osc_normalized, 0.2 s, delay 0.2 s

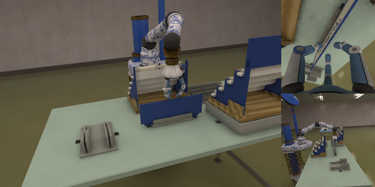R 644 -74 145, -1 0 -100, 100 0 -1, 36, tips 0 -26 146, 23 13 147, -23 13 147. Base. Camera 1434 -418 492, -91 22 -36, 26 96 -7

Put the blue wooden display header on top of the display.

[-0.006, 0.001, -0.028, 0.000, 0.000, 0.000, 0.49, 0.000, 0.000, 0.000, 0.000, 0.000, 0.000, 0.000, 0.000, 0.000, 0.000, 0.000, 0.000]
